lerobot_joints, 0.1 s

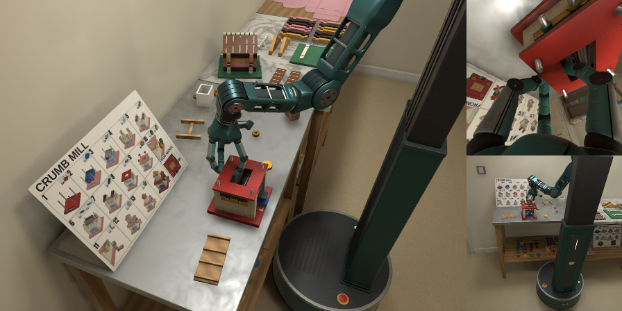R joints -46 22 86 -23 -106 -78, 397 328 978, -4 35 -94, -50 80 32, 21, tips 0 -5 152, 38 22 152, -6 3 151. Torso joints 837. Base. Camera 95 964 1700, 28 -67 -69, -92 -38 0
{"j1.pos": -46.2, "j2.pos": 22.1, "j3.pos": 86.1, "j4.pos": -23.2, "j5.pos": -105.6, "j6.pos": -78.4, "grip.pos": 14, "thumb_x.pos": 0.0, "thumb_y.pos": -5.2, "thumb_z.pos": 152.3, "index_x.pos": 38.1, "index_y.pos": 22.0, "index_z.pos": 152.3, "middle_x.pos": -5.7, "middle_y.pos": 3.3, "middle_z.pos": 151.3, "t1.pos": 836.9, "forward.pos": 0.0, "left.pos": 0.0, "turn_left.pos": 0.0}

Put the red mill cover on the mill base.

{"j1.pos": -46.1, "j2.pos": 22.2, "j3.pos": 85.7, "j4.pos": -23.0, "j5.pos": -105.5, "j6.pos": -78.4, "grip.pos": 11, "thumb_x.pos": 0.0, "thumb_y.pos": 18.6, "thumb_z.pos": 136.5, "index_x.pos": 7.4, "index_y.pos": 4.1, "index_z.pos": 140.3, "middle_x.pos": 20.0, "middle_y.pos": -11.5, "middle_z.pos": 129.7, "t1.pos": 837.0, "forward.pos": 0.1, "left.pos": 0.0, "turn_left.pos": 0.0}
